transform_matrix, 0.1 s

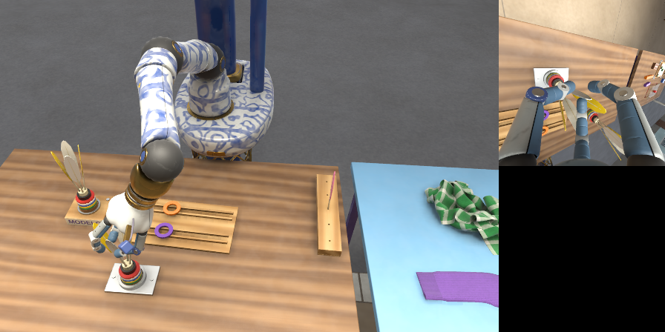R 705 -106 211, 14 -51 -85, -40 -81 43, 24, tips 0 -20 147, 17 9 147, -17 10 146. Base. Camera 1155 207 885, -72 -5 -69, -7 100 1
matrix: 0.906 -0.399 0.143 0.705 -0.277 -0.812 -0.514 -0.106 0.321 0.426 -0.846 0.211; gripper: 0.024; thumb: 0.000 -0.020 0.147; index: 0.017 0.009 0.147; middle: -0.017 0.010 0.146
base: 0.000 0.000 0.000

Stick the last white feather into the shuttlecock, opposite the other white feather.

matrix: 0.905 -0.400 0.142 0.705 -0.279 -0.813 -0.512 -0.106 0.320 0.424 -0.847 0.207; thumb: 0.000 -0.020 0.146; index: 0.018 0.010 0.147; middle: -0.017 0.010 0.147
